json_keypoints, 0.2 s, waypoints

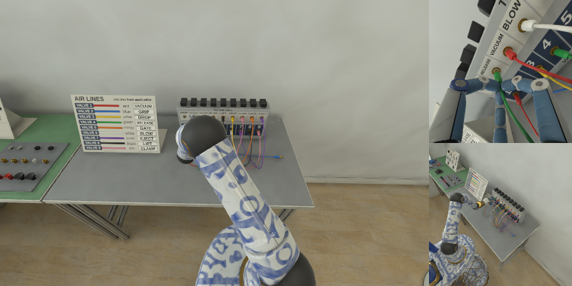R 686 259 1007, 98 -1 -21, -21 2 -98, 5, tips 0 -11 132, 9 5 133, -9 5 133. Base. Head 0 48. Camera 19 151 1594, 67 0 -74, 0 -100 0
{"arm": {"points": [568.9, 260.3, 1032.1, 688.9, 259.2, 1019.3, 683.7, 259.6, 995.0], "thumb": [0.0, -10.7, 132.4], "index": [8.7, 5.2, 133.0], "middle": [-9.1, 5.1, 132.9]}, "base": [0.0, 0.0, 0.000], "head": [0.000, 0.836]}

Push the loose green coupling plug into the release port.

{"arm": {"points": [568.9, 260.4, 1032.1, 688.4, 259.2, 1016.9, 684.2, 259.6, 997.4], "thumb": [0.0, -6.7, 132.4], "index": [3.7, 2.2, 133.0], "middle": [-4.1, 2.1, 132.9]}, "base": [0.1, 0.0, 0.000]}
